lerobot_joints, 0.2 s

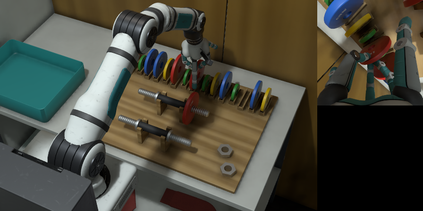R joints 2 55 69 1 44 -92, 782 -21 131, 21 0 -98, 1 100 0, 8, tips 0 -11 145, 98 -32 142, 6 10 146, -6 10 146, -100 -33 139. Torso joints 737. Base. Camera -482 -537 1354, 60 33 -73, 45 -89 -3
{"j1.pos": 1.8, "j2.pos": 54.9, "j3.pos": 69.5, "j4.pos": 0.6, "j5.pos": 43.5, "j6.pos": -91.9, "grip.pos": 5, "thumb_x.pos": 0.0, "thumb_y.pos": -11.4, "thumb_z.pos": 145.4, "index_x.pos": 97.5, "index_y.pos": -31.9, "index_z.pos": 141.5, "middle_x.pos": 6.2, "middle_y.pos": 10.3, "middle_z.pos": 145.6, "ring_x.pos": -6.2, "ring_y.pos": 10.1, "ring_z.pos": 146.0, "little_x.pos": -100.3, "little_y.pos": -32.8, "little_z.pos": 139.5, "t1.pos": 737.0, "forward.pos": 0.0, "left.pos": 0.0, "turn_left.pos": 0.0}

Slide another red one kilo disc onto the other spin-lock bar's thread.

{"j1.pos": 1.9, "j2.pos": 54.7, "j3.pos": 69.4, "j4.pos": 0.5, "j5.pos": 43.7, "j6.pos": -91.9, "grip.pos": 7, "thumb_x.pos": 0.0, "thumb_y.pos": 13.8, "thumb_z.pos": 125.9, "index_x.pos": 99.6, "index_y.pos": -32.6, "index_z.pos": 139.5, "middle_x.pos": -7.4, "middle_y.pos": -9.9, "middle_z.pos": 128.5, "ring_x.pos": 7.9, "ring_y.pos": -11.4, "ring_z.pos": 128.2, "little_x.pos": -97.8, "little_y.pos": -31.7, "little_z.pos": 141.5, "t1.pos": 737.1, "forward.pos": 0.1, "left.pos": -0.2, "turn_left.pos": 0.0}
